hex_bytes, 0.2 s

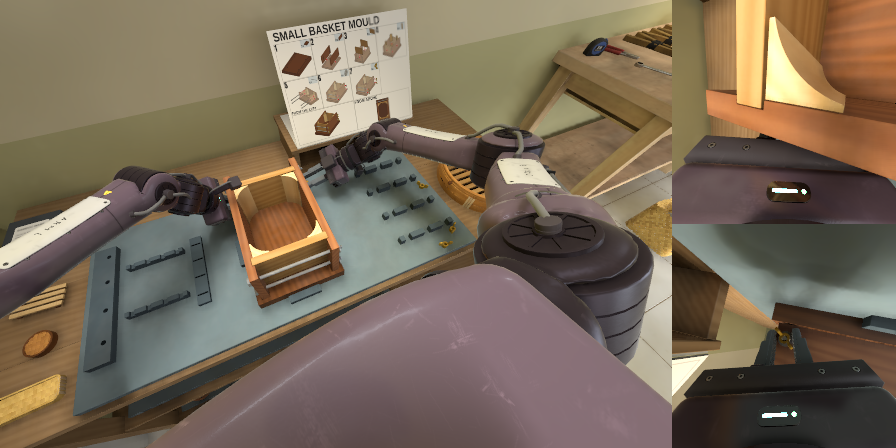R -88 568 540, -86 49 -13, 31 30 -90, 23. L -301 568 446, 4 84 55, 35 50 -79, 16. Base. Head -35 56. Camera 638, 0 83 56, 100 0 0

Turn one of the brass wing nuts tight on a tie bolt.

7F97FE8027FA7842F595F800800800800800800FFF800800800800800
